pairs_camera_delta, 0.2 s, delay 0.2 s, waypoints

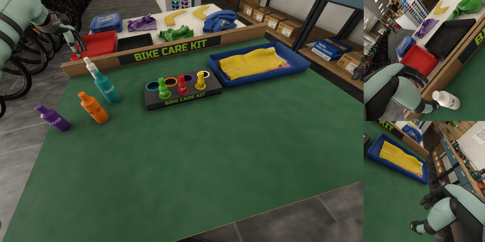R 345 -72 262, 8 61 79, 33 -76 55, 36, tips 13 15 105, 18 64 106, 3 64 105. L -390 -271 544, 8 61 79, 14 78 -61, 41, tips 12 -13 105, 18 -66 106, 3 -66 105. Base. Camera 356, -9 -60 -79

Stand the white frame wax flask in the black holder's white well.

R: position x=+1 y=+0 z=+0 rotation rx=+0.3 ry=+0.0 rz=+0.6 grip=+1 thumb thumb_x=+0 thumb_y=+0 thumb_z=+0 index index_x=+0 index_y=-1 index_z=+0 middle middle_x=+0 middle_y=-2 middle_z=+0 | L: position x=+2 y=+5 z=+7 rotation rx=+0.3 ry=+0.4 rz=+0.1 grip=-2 thumb thumb_x=+0 thumb_y=-1 thumb_z=+0 index index_x=+0 index_y=+0 index_z=+0 middle middle_x=+0 middle_y=+1 middle_z=+0 | base forward=+0 left=+0 turn_left=+0.0
